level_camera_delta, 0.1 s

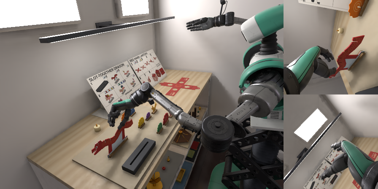R 313 88 1171, -99 14 -8, -7 2 100, 96, tips 15 -12 123, 21 106 124, 4 106 125, -13 107 122, -28 104 102. L -163 449 636, -42 70 -57, 83 5 -56, 28, tips 15 -25 124, 24 -68 125, 6 -68 125, -10 -40 66, -21 -39 60. Base. Camera 580, -4 43 90, 100 10 0

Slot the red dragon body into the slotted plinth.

R500500500 L498514495502502500490t500495500i500505500m500505500r500501500l500500500 B500500500
